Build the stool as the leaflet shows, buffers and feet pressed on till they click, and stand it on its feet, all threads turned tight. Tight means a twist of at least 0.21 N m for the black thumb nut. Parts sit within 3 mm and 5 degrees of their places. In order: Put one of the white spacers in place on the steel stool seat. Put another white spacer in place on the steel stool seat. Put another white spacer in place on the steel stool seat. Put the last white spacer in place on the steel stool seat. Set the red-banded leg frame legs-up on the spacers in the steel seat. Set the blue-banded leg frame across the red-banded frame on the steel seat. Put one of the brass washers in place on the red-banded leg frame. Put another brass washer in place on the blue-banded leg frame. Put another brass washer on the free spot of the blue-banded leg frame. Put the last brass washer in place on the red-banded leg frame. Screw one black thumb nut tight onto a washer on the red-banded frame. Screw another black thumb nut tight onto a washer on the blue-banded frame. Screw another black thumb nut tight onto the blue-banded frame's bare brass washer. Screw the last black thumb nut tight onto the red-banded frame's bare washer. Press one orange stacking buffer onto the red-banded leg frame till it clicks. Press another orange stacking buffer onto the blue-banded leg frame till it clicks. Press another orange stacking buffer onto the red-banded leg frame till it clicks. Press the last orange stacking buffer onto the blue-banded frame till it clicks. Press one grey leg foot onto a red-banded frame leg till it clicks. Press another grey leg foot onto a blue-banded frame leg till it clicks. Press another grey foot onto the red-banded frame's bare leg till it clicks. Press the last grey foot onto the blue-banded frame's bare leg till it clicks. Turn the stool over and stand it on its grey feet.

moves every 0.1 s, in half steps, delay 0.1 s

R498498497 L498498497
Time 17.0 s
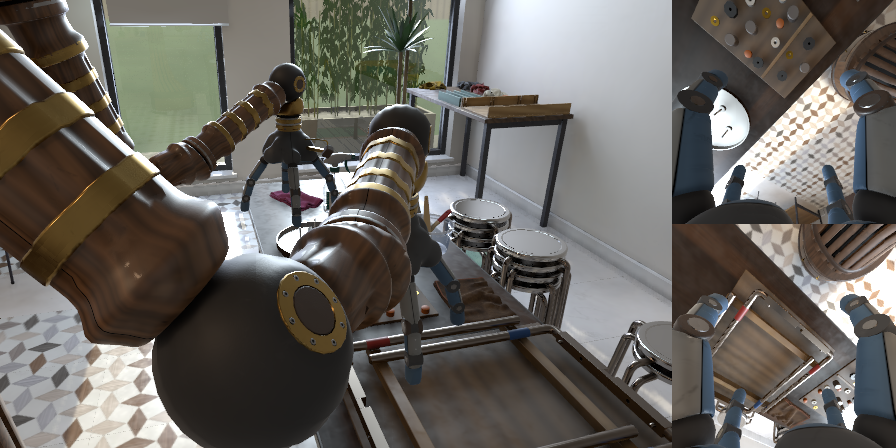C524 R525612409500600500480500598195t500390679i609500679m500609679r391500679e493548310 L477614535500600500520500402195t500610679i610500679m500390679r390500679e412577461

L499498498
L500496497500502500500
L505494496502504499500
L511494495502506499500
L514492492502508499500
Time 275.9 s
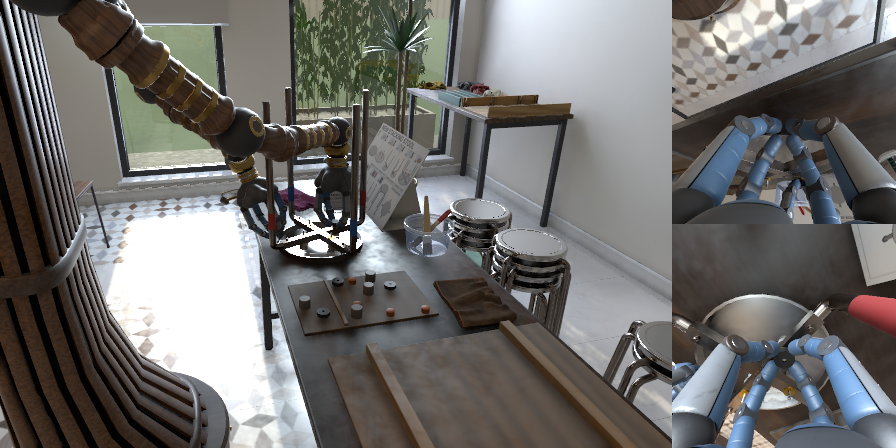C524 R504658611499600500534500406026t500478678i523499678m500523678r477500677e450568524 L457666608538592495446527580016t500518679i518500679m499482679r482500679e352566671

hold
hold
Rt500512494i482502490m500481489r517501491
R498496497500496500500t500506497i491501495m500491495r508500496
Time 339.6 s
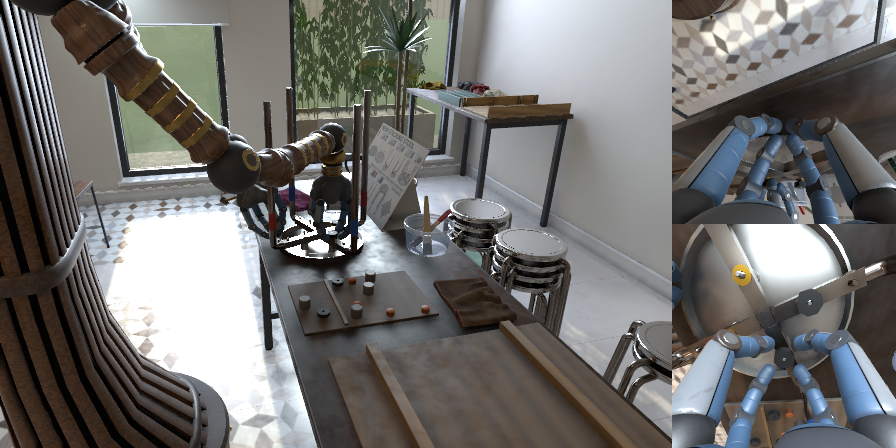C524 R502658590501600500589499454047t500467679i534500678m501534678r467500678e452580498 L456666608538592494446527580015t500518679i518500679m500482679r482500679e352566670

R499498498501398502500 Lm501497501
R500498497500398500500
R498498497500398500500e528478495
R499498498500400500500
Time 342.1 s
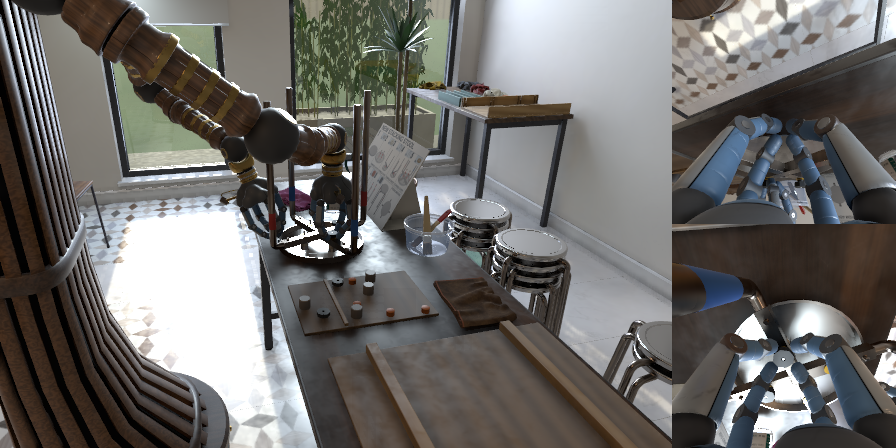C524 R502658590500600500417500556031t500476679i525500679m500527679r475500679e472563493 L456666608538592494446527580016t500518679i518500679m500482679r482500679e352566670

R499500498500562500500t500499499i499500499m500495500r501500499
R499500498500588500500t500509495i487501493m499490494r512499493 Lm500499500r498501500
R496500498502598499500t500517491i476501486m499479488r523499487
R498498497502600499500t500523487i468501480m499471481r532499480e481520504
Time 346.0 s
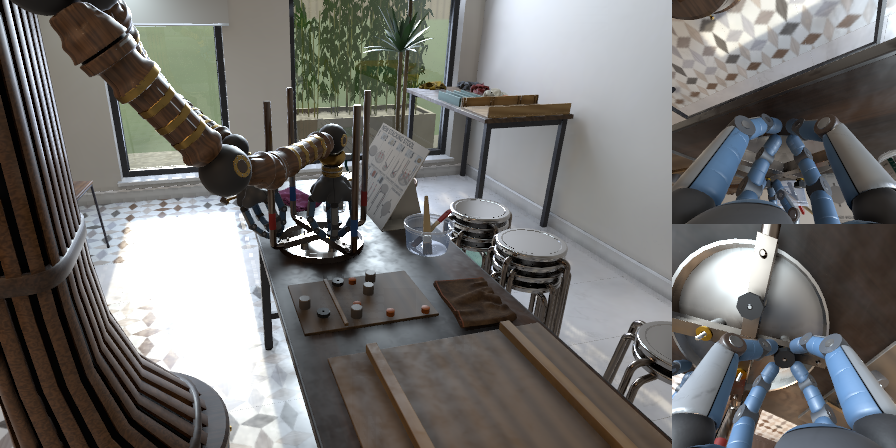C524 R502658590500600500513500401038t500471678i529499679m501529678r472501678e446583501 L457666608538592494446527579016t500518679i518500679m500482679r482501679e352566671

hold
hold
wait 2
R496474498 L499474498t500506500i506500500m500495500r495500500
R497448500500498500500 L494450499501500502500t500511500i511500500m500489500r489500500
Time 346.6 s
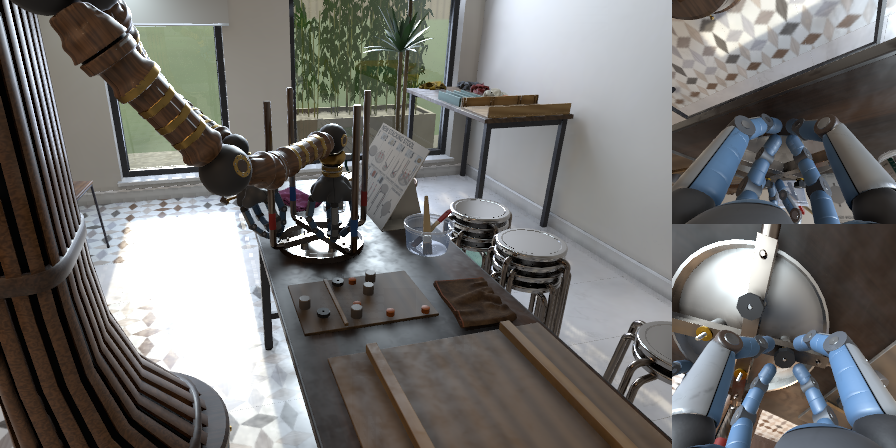C524 R502658590500600500513500401044t500468679i532500679m501532679r469501679e446583501 L456666608538592494446527579016t500518679i518500679m500482679r482500679e352566671

R497436502500488500500 L473438510503500515500t500516500i516500500m500484500r484500500
R492440503500474500500 L452434522504500526500t500512500i514500500m500487500r487500500
R490464507500460500500e520486500 L443430531503498532500t500507500
R490490510498448501500 L444426538505496534500i504500500r496500500
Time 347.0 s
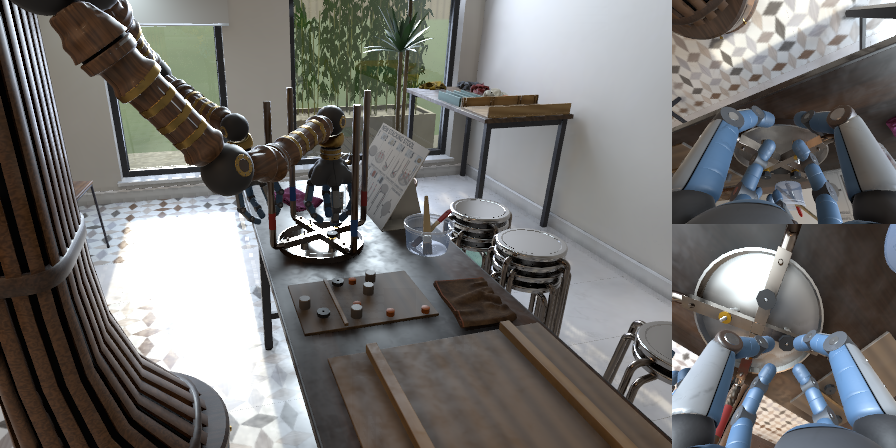C524 R501645591501600500527500404044t500468679i532500679m501532679r469501679e447582501 L449652612526597497443518580048t500534679i534500679m500467679r467500679e353557677

R490502510498442501500 L452422542503496532500
R487506507501442502500 L460418544503494528500
R488506501501444502500 L469414547502492520500
R490504497500444500500 L482410547502492513500
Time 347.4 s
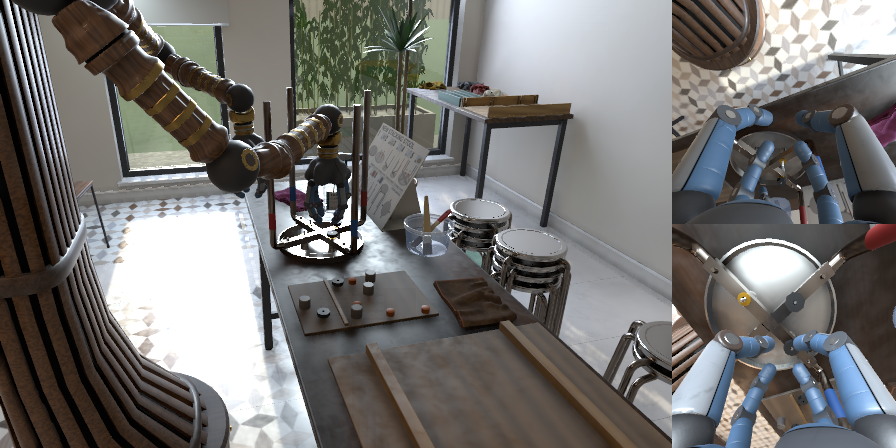C524 R498646593500600500570500428044t500468679i532500679m501532679r469501679e451580500 L437632623504600499436503577051t500536679i536500679m500465679r464500679e356540687

R493504493500442500500e516492488 L493408549501490509500
R495504489501442502500e517492486 L502408548501488504500
R494502485501442502500e513496483 L508406541501488502500
R493502483500444500500e510496483 L510404537500488500500
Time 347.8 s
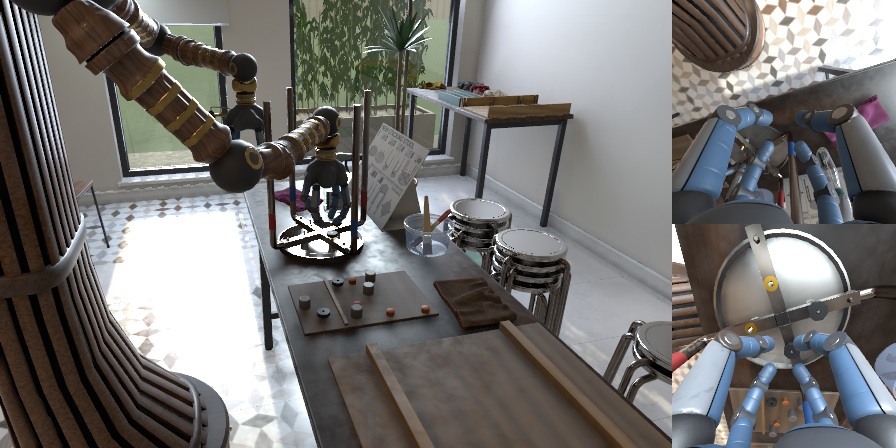C524 R497647592500600500594500466044t500468679i532500679m501532679r469501679e453580496 L437611634500600500430500571051t500536679i536500679m500465679r464500679e352528692

R495502479500444500500 L510402535500488500500
R496500478500442500500 L511400529500488500500
R497500475500442500500 L512398523501488502500
R496498474501444502500 L515398521501488502500
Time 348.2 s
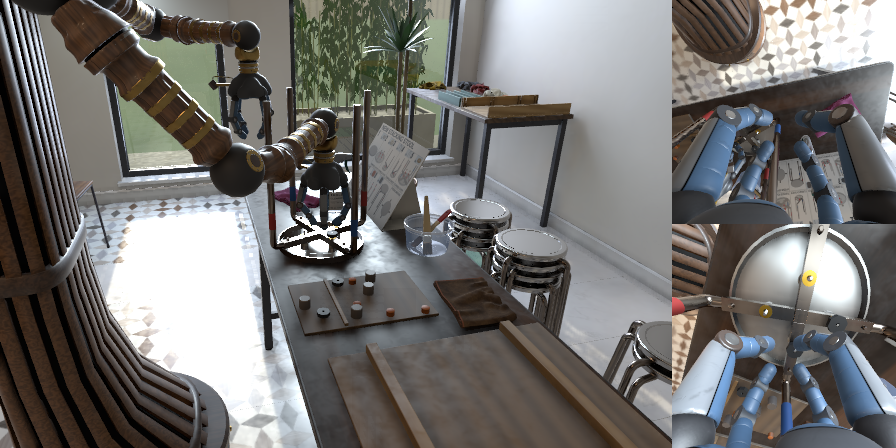C524 R496648587501600500599499511044t500468679i532500679m501532679r469501679e455580491 L439590641500600501424500565051t500536679i536500679m500465679r464500679e351516695

R497498472500444503500e517494476 L517398517500488500500
R497500472498442501500e520490476 L517398513498488501500
R496498471500442500500e516492474 L519396509498486501500
R497498468500444500500 L525396507500486500500
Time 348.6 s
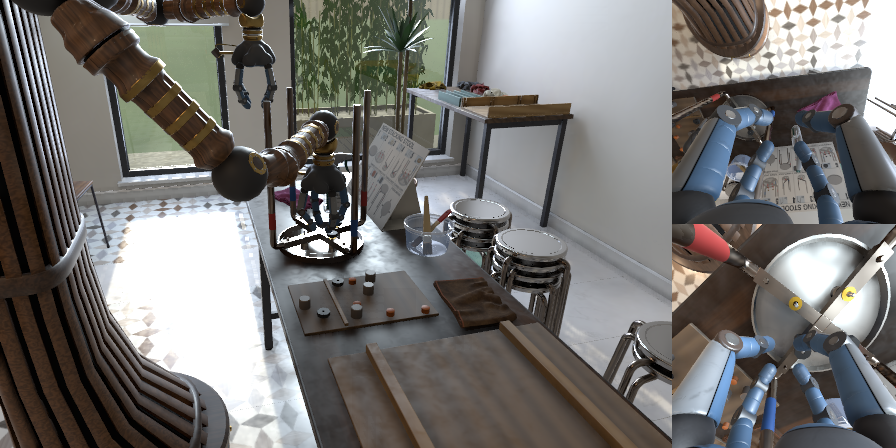C524 R496648581500600500585500553044t500468679i532500679m501532679r469500679e457580484 L443567644500600500418500557051t500536679i536500679m500465679r464500679e354504697

R496498464500444500500 L533400501500484500500
R494498460500442500500 L541406492500482500500e554442500
R490498455498442501500e507496483 L558422481500480500500e571444496
R487498448498444501500e509496454 L573442467500480500500
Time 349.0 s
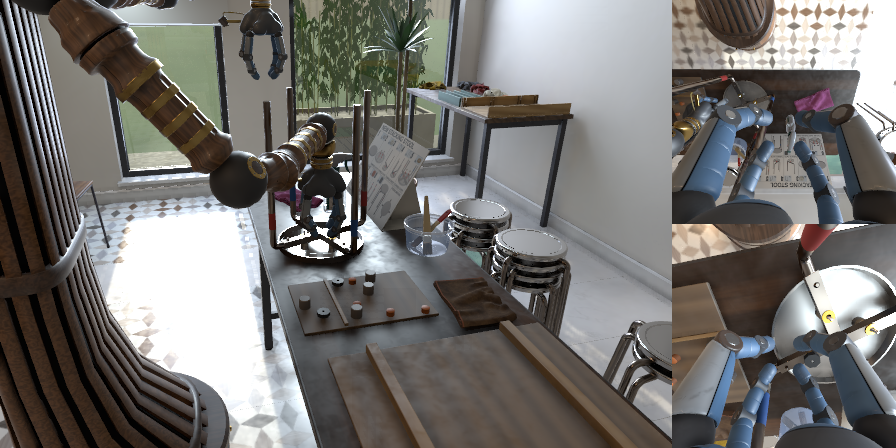C524 R495648573500600500553500585044t500468679i532500679m501532679r469500679e458580475 L453547643500600500411500545051t500536679i536500679m500465679r464500679e365492697

R478500432500448500500e503504432 L580482460500480500500
R474500415500452500500e489510419 L576520458500482500500
R469498406500460503500e480508414 L548548471500488497500
R470498401498468501500e498486405 L518566484
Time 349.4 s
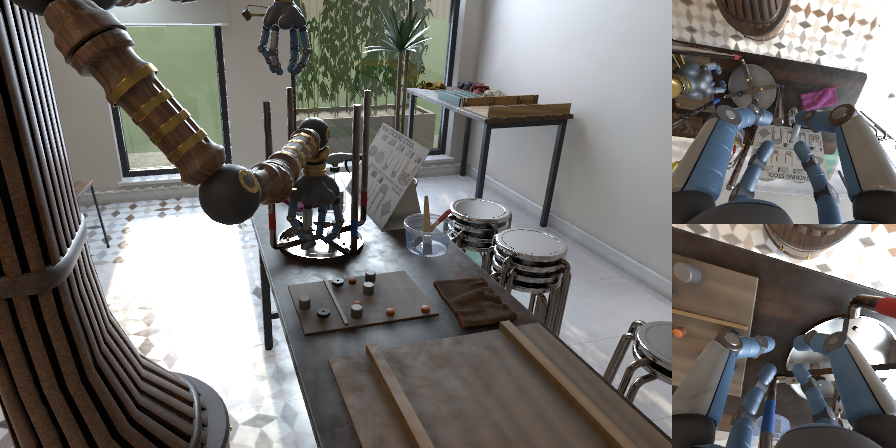C524 R490648558501600501522499598044t500468679i532500679m501532679r469500679e456581462 L468548636499600500406499534051t500536679i536500679m500465679r464500679e381490695

R479500402498462501500e513466402 L501566494
R493502404497450502500e516460410 L497556500
R504504413497444502500e518458423 L499546498500500500500
R511504423500442503500 L500538497
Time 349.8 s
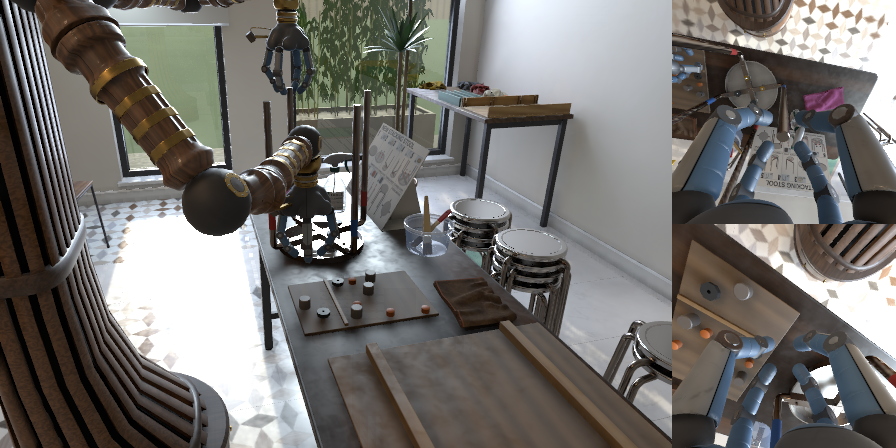C524 R487648538501600500488500599044t500468679i532500679m501532679r469500679e456577439 L469562636500600500406500533051t500536679i536500679m500465679r464500679e383498694

R516504430500442503500e511462443 L499530496
R518502436498444501500e509466451 L498524497
R517502438498444501500 L496514498
R517504441500442500500
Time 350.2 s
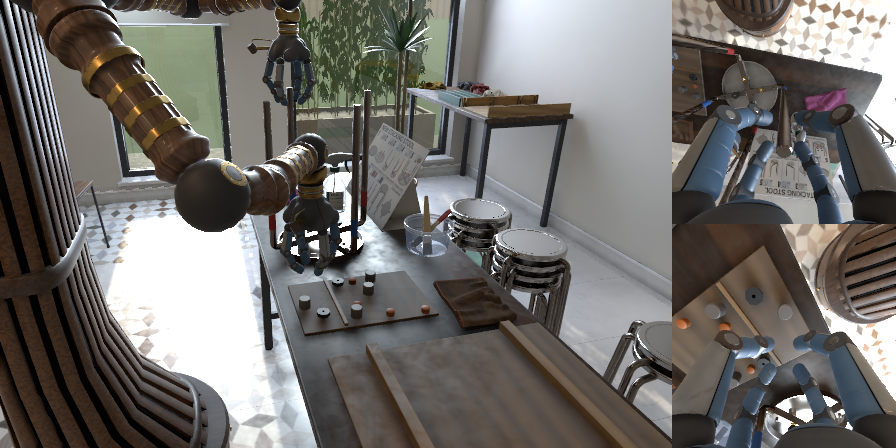C524 R491650523500600500446500584044t500468679i532500679m501532679r469500679e458568425 L469569636499600500406499533051t500536679i536500679m500465679r464500679e383502694

R517506441500442500500
R518508440500442500500
R520512442500444500500
R516516447500448500500
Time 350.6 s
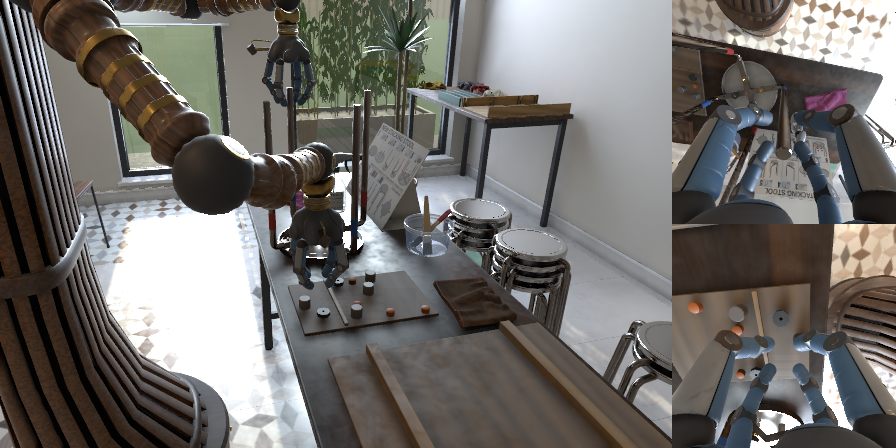C524 R496652508501600500412500547044t500468679i532500679m501532679r469500679e463554412 L469569636500600500406500533051t500536679i536500679m500465679r464500679e383502694

R511524457500460500500
R508528470500474500500
R504518485500486500500
hold
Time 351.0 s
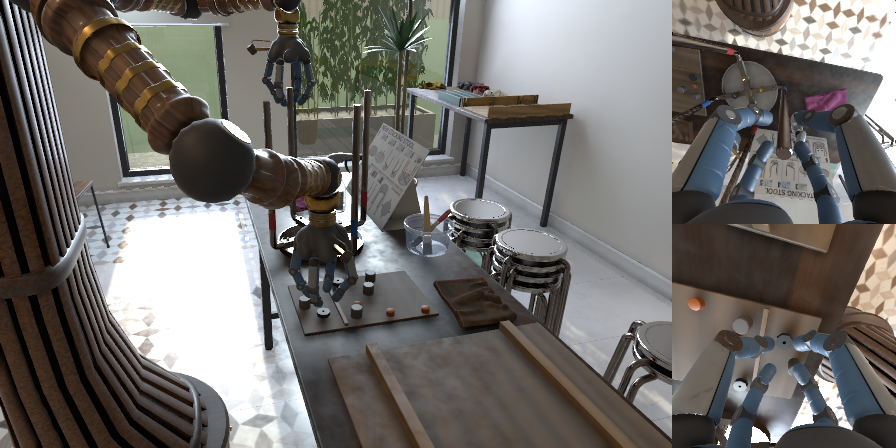C524 R498657502500600500404500527044t500468679i532500679m501532679r469500679e464550409 L469569635500600500406500533051t500536679i536500679m500465679r464500679e383502694

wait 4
R497500500 L499498498
hold
hold
hold
Re512490506
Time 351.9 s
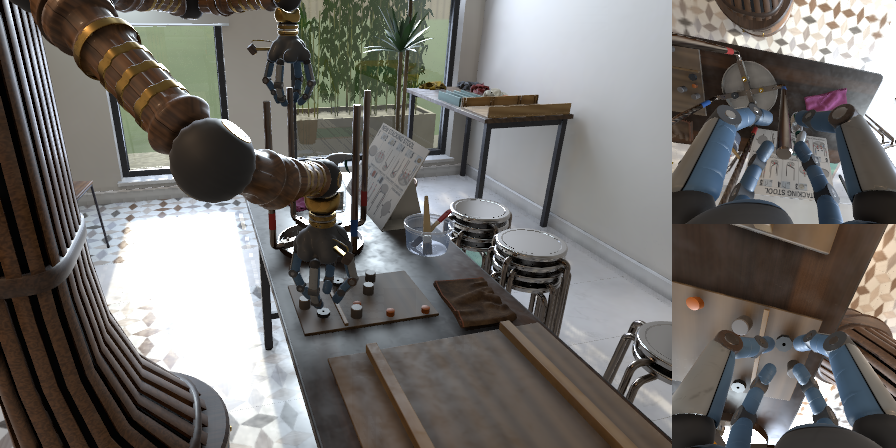C524 R498657502500600500404500526044t500468679i532500679m501532679r469500679e464550410 L469569636500600500406500533051t500536679i536500679m500465679r464500679e383502694

Re530468511
Re542452514
Re544450517
Re543448518
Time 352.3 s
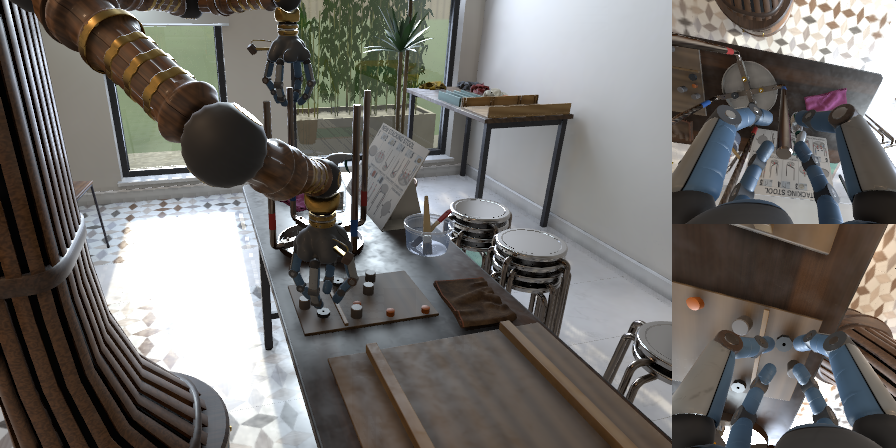C524 R498657502500600500404500526044t500468679i532500679m501532679r469500679e469544411 L469569636500600500406500533051t500536679i536500679m500465679r464500679e383502694

R497498500e542448524
Re540448525
Re538452529
Re537452530
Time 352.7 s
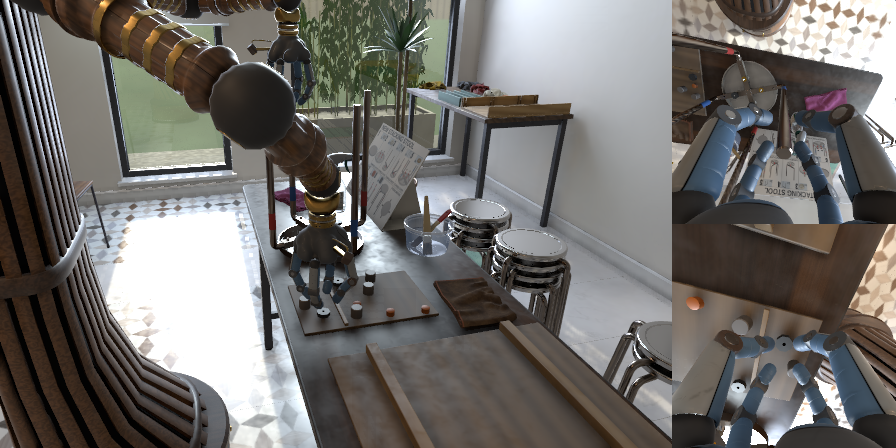C524 R498658502501600500404501526044t500468679i532500679m501532679r469500679e478532415 L469569636500600500406499533051t500536679i536500679m500465679r464500679e383502694

hold
hold
hold
hold
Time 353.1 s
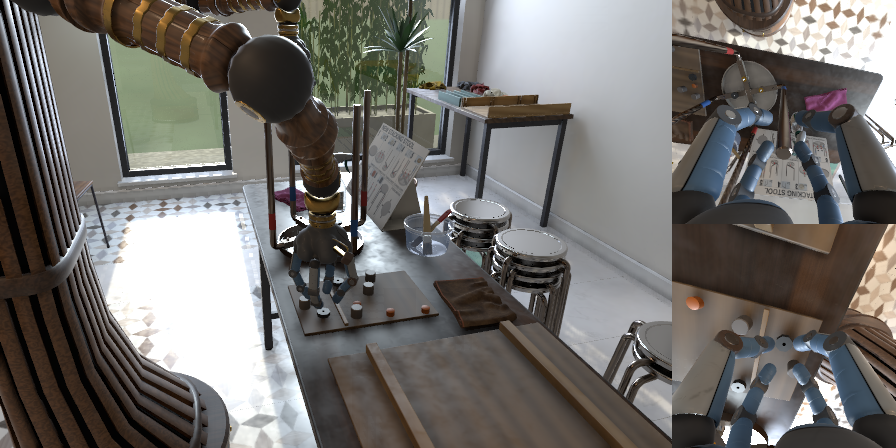C524 R498657502500600500404500526044t500468679i532500679m501532679r469500679e482526418 L469569636500600500406500533051t500536679i536500679m500465679r464500679e383502694

hold
hold
R499516498
R499534498
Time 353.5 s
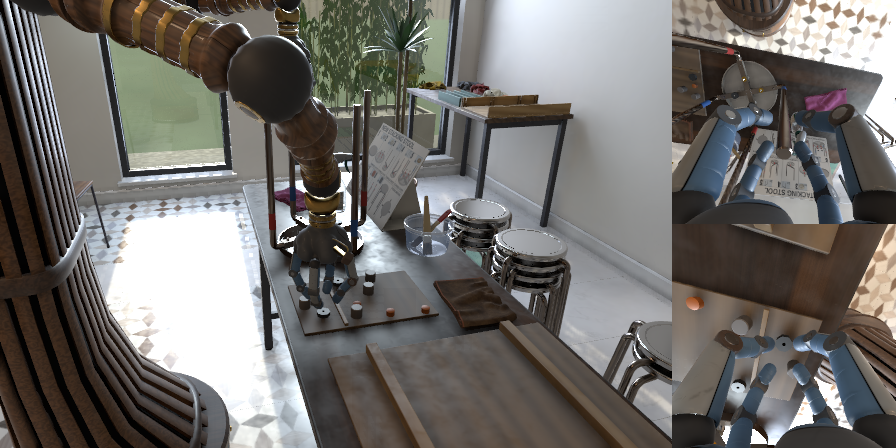C524 R498658502500600500404500526044t500468679i532500679m501532679r469500679e482526418 L469569636500600500406500533051t500536679i536500679m500465679r464500679e383502694

R497540500
R499536498
R499526498
R497516500
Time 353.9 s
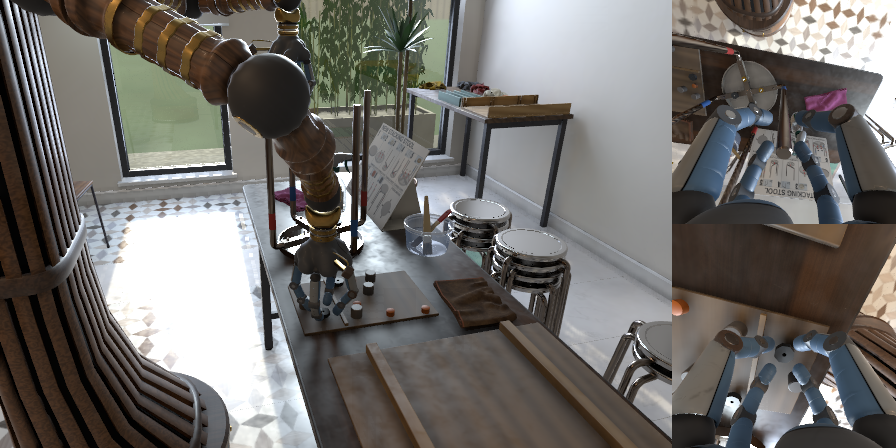C524 R498666502500600500404500526044t500468679i532500679m501532679r469500679e481531420 L469569636500600500406500533051t500536679i536500679m500465679r464500679e383502694

R497506500
hold
hold
Rt500506500i493500499m499495500r506500500 Lt500495500i496500500m500505500r505500500
Rt500512500i488500499m499489500r511500500
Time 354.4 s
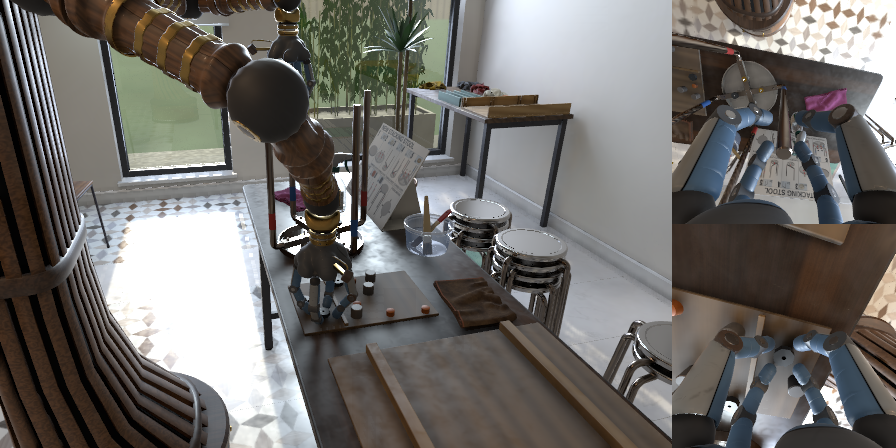C524 R498668502500600500404500526042t500470679i531500679m500531679r470500679e481533421 L469569636500600500406500533049t500534679i535500679m500466679r465500679e383502694

Rt500508500i492500500m500491500r508500500 Lt500495500i495500500m500505500r505500500
Rt500505498i493500497m500493497r507500497 Lt500495500i495500500m500505500r505500500
Rt500509494i485500492m500486492r515500492 Lt500496500i495500500m500505500r505500500
Rt500514492i478500488m500479488r522500488 Lt500495500i495500500m500505500r505500500
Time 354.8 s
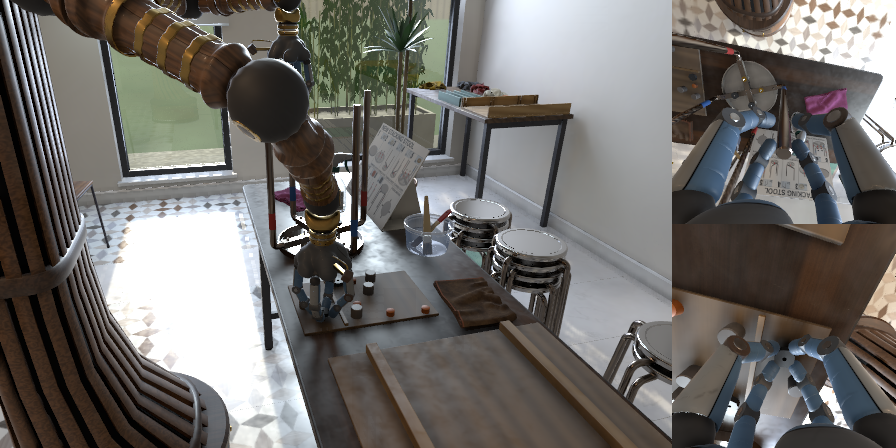C524 R498668502500600500404500526026t500478679i523500678m500524678r477500679e481533421 L469569636500600500406500533037t500528679i530500679m500471679r471500679e383502694

Rt500514493 Lt500495500i495500500m500505500r505500500
Rt500513493r520499489 Lt500495500i495500500m500505500r505500500
Ri479501489m499481490 Lt500495500i495500500m500505500r505500500
Lt500495500i495500500m500506500r506500500
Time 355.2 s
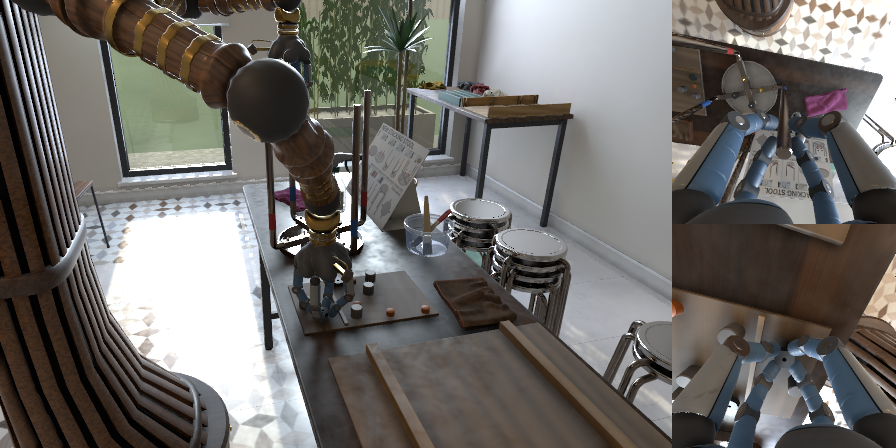C524 R498668502500600500404500526024t500479678i522499678m501523677r479501678e481533421 L469569636500600500406500533025t500522679i524500679m500477679r477500679e383502694

R499492498 Lt500495500i495500500m500506500r506500500
R499482498 Lt500495500i495500500m500506500r506500500
R499466498e510474500 Lt500497500i494500500m500501499r506500499
R497452500 Lt500500499i494500500r501500499
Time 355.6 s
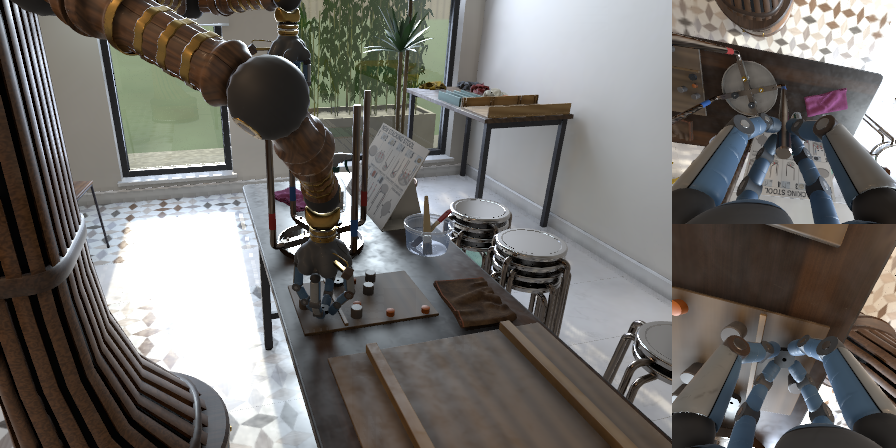C524 R498664502500600500404500526024t500479678i522499678m500523678r478501678e482530420 L469569636500600500406500533016t500517680i518500680m500481680r482500680e383502694

R491448521500502500500 Lt500495497i495500497m500509496r507500496
R480448554498506501500 Lt500490495i487500492m500518492r516500492
R471458583498508501500 Lt500488494i484500490m500520490r519500490
R468472597500510500500
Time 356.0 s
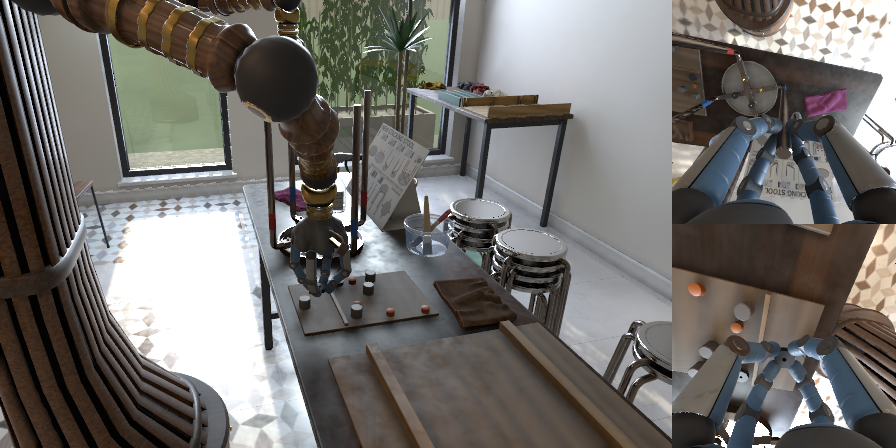C524 R494653512500600500405500530024t500479678i522499678m500523678r478500678e485527425 L469569636500600500406500533014t500516679i517500679m501483680r483500680e383502694

R466484603500512500500 Lm499518490
R468490602500512500500e521528584
R470492603500510500500e517526586
R474492605502508499500e514526591
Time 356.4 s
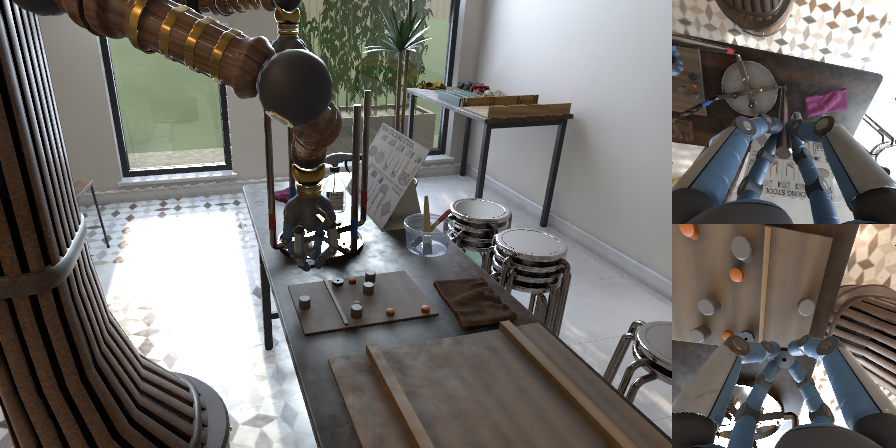C524 R488651533500600499407500537024t500479678i522499678m500523678r478500678e488531438 L469569636500600500406500533014t500516679i517500679m501483680r483500679e383502694

R483494606502508499500e509524595
R490494606502506499500e505522600
R499496604502500499500e504516601
R505498607503492500500e500510603 Li484499490r517500490
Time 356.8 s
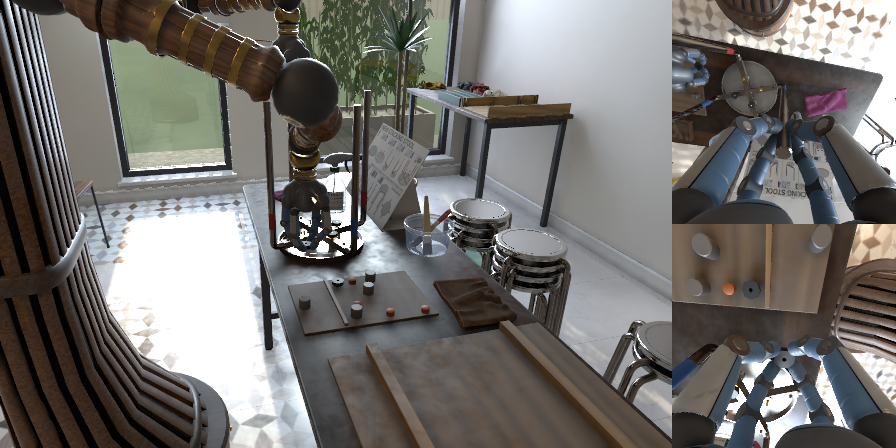C524 R485650557500600499409501542024t500479678i522499678m500523678r478500678e491536459 L469569636500600500406500533014t500516679i517500679m501483680r483500679e383502694

R509498605503476500500e497502606 Lt500487493i482499489m499520489r519500489
R508498597502458499500i479501488m499481490r520498489e495494602 Lt500486492i480500487m499522487r522500487
R506498584502448499500e493490593 Lt500484491i478500486m499524486r523500486
R506496570502444499500
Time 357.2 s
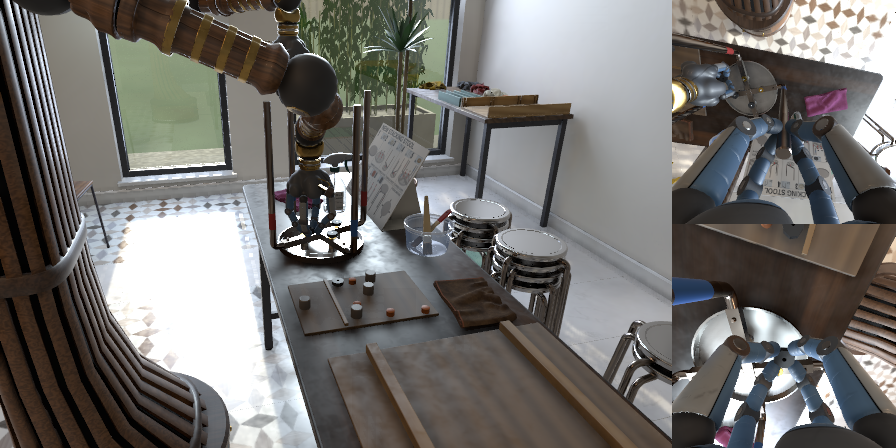C524 R487650582499600499401500515024t500479678i522500678m500522678r478500678e490536488 L469569636500600500406500533013t500516679i517500679m501483680r483500679e383502694

R504496561502442499500 Lt500485491
R502494558502442499500
R497492561502442499500
R495490565503442500500e481490570 Lt500489494i485500490m499518490r517501490
